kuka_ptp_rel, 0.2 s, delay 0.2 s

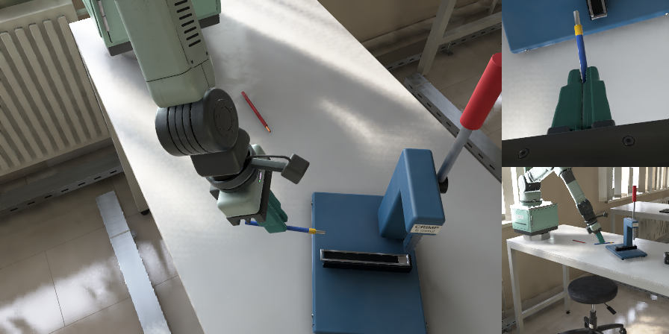R joints 13 60 9 86 35 27 85, 596 -17 82, 24 36 -90, 82 -57 -1, 5. Camera 896 -205 686, -54 27 -80, 45 89 -1

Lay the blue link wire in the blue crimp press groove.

PTP_REL {A1 -1.83, A2 2.37, A3 -1.27, A4 -5.22, A5 -0.80, A6 2.83, A7 2.09}
GRIP(0.0)
